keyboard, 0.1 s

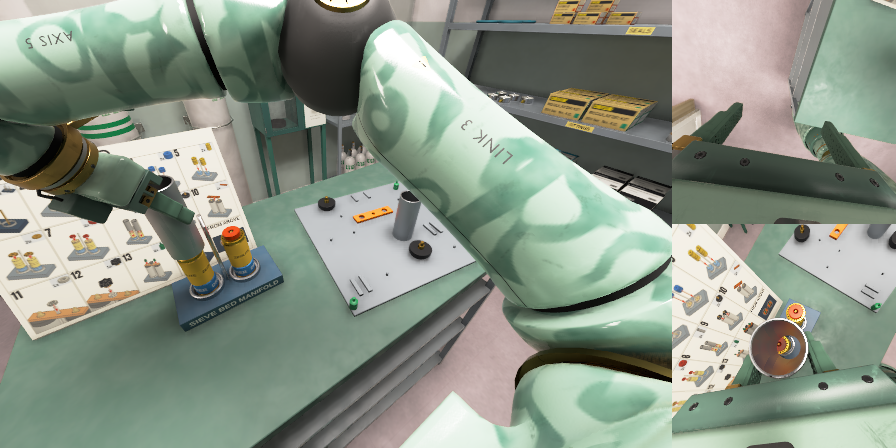R -250 219 287, 16 85 50, 96 -1 -30, 52. L -514 228 -51, 0 100 0, 83 0 56, 110. Base. Head -34 40. Camera 460, 0 65 76, 100 0 0

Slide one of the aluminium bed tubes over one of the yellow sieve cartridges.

R> a3 f1 w4 q1 x10
